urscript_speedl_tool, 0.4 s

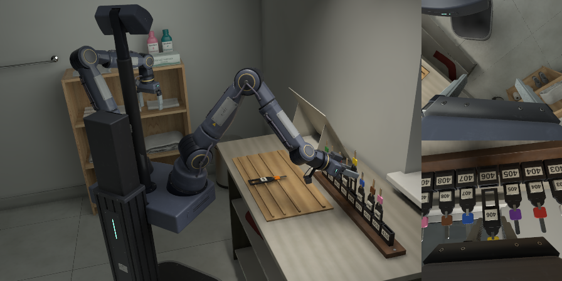R 456 788 1320, 85 49 17, -20 0 98, 39. L -346 683 1899, 0 100 0, -84 0 54, 110. Base. Camera 955, -3 43 90, 100 8 0

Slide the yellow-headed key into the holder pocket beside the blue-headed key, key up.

speedl(in_tool([-0.002, 0.000, 0.006, 0.00, -0.02, -0.01]), a=5) # right
rq_move(187) # right
speedl(in_tool([0.000, 0.000, 0.000, 0.00, 0.00, 0.00]), a=5) # left
rq_move(0) # left
set_base([0.000, 0.000, 0.000])
